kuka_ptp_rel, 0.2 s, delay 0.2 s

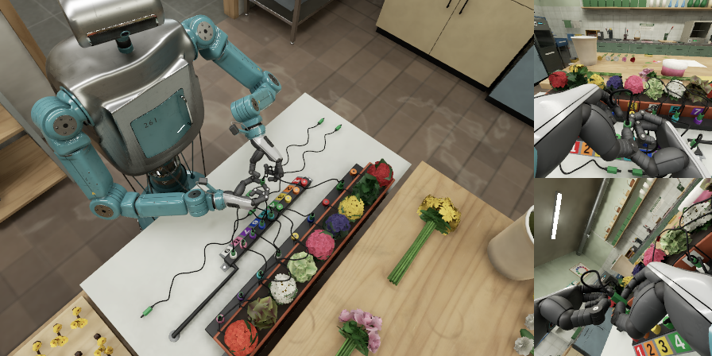R joints 23 10 -40 95 82 -7 32, 498 84 1027, 8 98 15, 100 -9 2, 2, tips 18 34 106, 18 57 108, 6 45 62. L joints 43 30 -43 129 18 -86 98, 496 78 1040, 29 -60 -75, -90 -43 0, 12, tips 17 -28 106, 18 -66 108, 7 -44 74. Torso joints 337. Base. Camera 808 -325 1945, -30 40 -87, 74 67 5

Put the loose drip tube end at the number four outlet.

R: PTP_REL {A1 -0.02, A2 -0.01, A3 0.01, A4 0.02, A5 -0.06, A6 -0.01, A7 0.04}
R: GRIP(0.0)
L: PTP_REL {A1 -0.13, A2 -0.19, A3 -0.22, A4 -0.29, A5 -0.35, A6 0.26, A7 0.02}
